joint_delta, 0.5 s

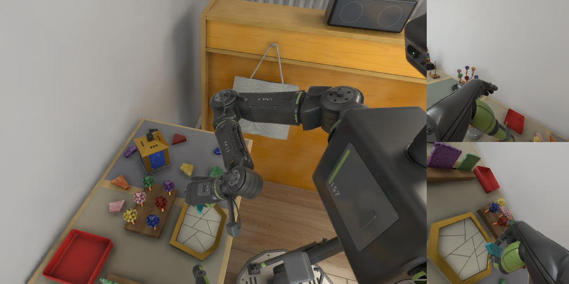R joints 68 34 -87 129 33 -116 87, 395 -150 89, -3 -31 -95, 99 -16 2, 12, tips 15 28 124, 16 64 125, 7 45 63, -10 43 56, -22 42 51. L joints 41 38 -17 142 33 -87 92, 463 136 345, 49 -68 -55, -87 -44 -24, 96, tips 15 12 123, 21 -106 124, 4 -106 125, -13 -107 122, -28 -104 102. Torso joints 458. Base. Camera 414 240 755, -9 -69 -72, -99 10 3

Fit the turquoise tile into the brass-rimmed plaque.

R550399365500530506642488t501515496i502486495m500500500r500499500l501499501 L502500500500501498500500 T499 B500500500
